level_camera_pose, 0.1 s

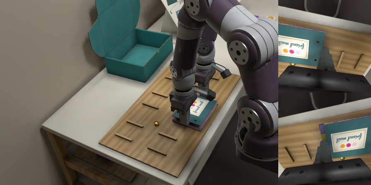R 148 816 952, 0 100 1, -54 1 -84, 0. L 64 816 820, 0 100 -1, -54 -1 -84, 0. Base. Camera 862, -7 63 77, 99 11 0
R537704488500600501446501416000 L516704455500600499446499416000 B500500500

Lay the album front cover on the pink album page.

R536705487499600500446499416000 L516705456500600500446500416000
